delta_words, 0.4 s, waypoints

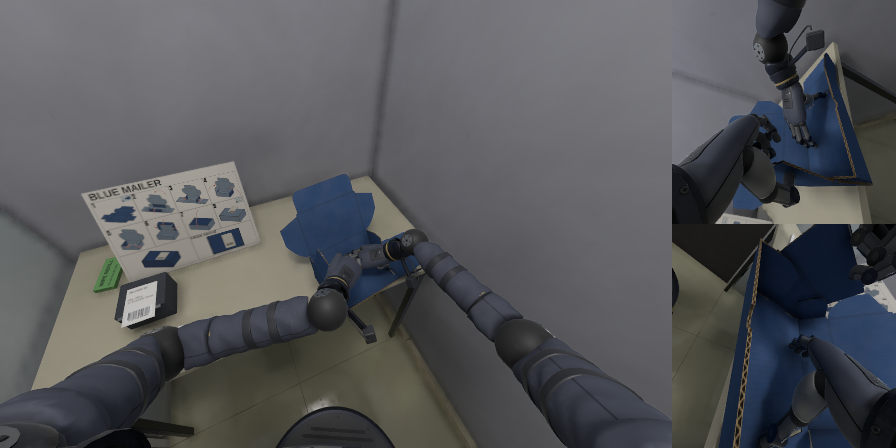R 101 697 444, -3 96 28, -100 -1 -7, 96, tips 15 -26 115, 21 120 115, 4 120 117, -13 120 113, -28 116 94. L 13 575 346, -24 86 45, -61 22 -76, 31, tips 16 -15 108, 16 -79 108, 6 -43 74, -10 -40 66, -21 -39 59. Base. Camera 704, 0 73 69, 100 0 0

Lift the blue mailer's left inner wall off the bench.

R down 4 near 2 tipaway 0t502501500i501497501m500500500r500500500l499502498 L right 2 away 2 tipaway 0 close 1t500500500i500500500m500500499r500500500l500500500 B501500500
